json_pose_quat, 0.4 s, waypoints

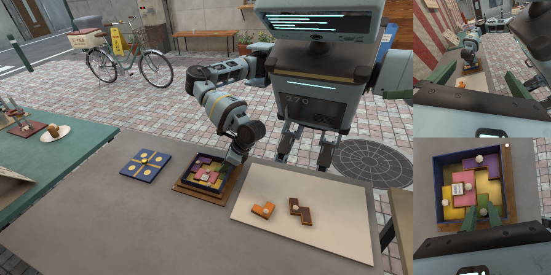R 520 -187 47, 15 -48 -87, -96 -28 -1, 25. L 338 225 347, 11 -97 -23, -90 0 -43, 110. Camera 1006 155 651, -61 -51 -61, -57 81 -11
{"right": {"position": [0.520, -0.187, 0.047], "rotation": [0.152, 0.772, -0.580, 0.209], "gripper": 0.025}, "left": {"position": [0.338, 0.225, 0.347], "rotation": [0.298, 0.451, -0.641, 0.545], "gripper": 0.110}}

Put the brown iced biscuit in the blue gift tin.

{"right": {"position": [0.521, -0.176, 0.088], "rotation": [0.147, 0.786, -0.560, 0.215]}}
